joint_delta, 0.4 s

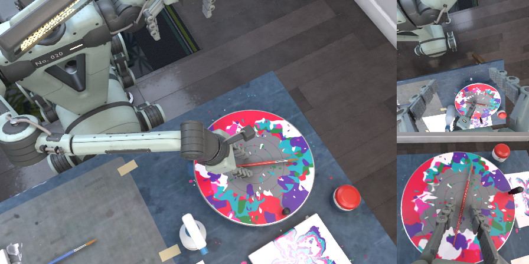R joints 114 -12 -98 51 -60 65 -9, 603 281 95, 17 47 -86, 94 -34 0, 34. L joints 9 133 38 104 -31 113 -141, 298 278 281, 0 0 -100, 0 100 0, 116. Torso joints 173. Camera 791 56 988, -33 17 -93, 47 88 0

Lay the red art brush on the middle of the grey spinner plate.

R527493522465515542488499
